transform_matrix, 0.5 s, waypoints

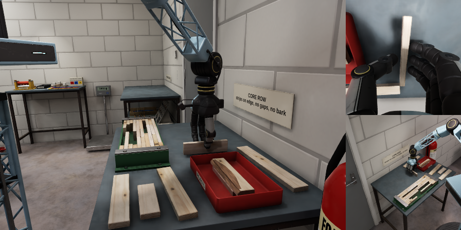R 746 281 52, -2 4 -100, -42 91 5, 23, tips 0 -24 176, 30 22 178, 0 22 178, -30 22 178. Camera 855 -523 336, -27 94 -22, 96 27 -3
matrix: -0.909 -0.417 -0.016 0.746 -0.417 0.908 0.045 0.281 -0.004 0.048 -0.999 0.052; gripper: 0.023; thumb: 0.000 -0.024 0.176; index: 0.030 0.022 0.178; middle: 0.000 0.022 0.178; ring: -0.030 0.022 0.178

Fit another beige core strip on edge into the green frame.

matrix: -0.909 -0.417 -0.017 0.746 -0.418 0.908 0.045 0.281 -0.003 0.048 -0.999 0.052; gripper: 0.000; thumb: 0.000 -0.015 0.175; index: 0.030 0.015 0.177; middle: 0.000 0.015 0.177; ring: -0.030 0.015 0.178
